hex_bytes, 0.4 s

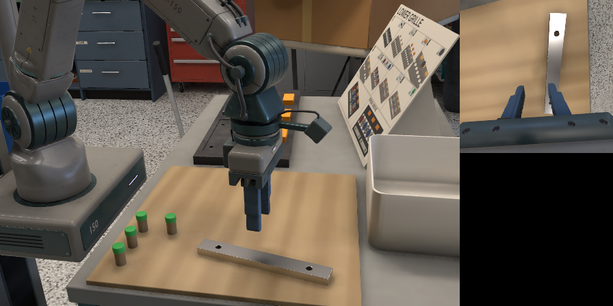R 24 375 619, 0 100 0, -33 0 -94, 38. Camera 1276, -2 41 91, 100 5 0

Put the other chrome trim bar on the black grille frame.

88D9599007E47FA91CA83
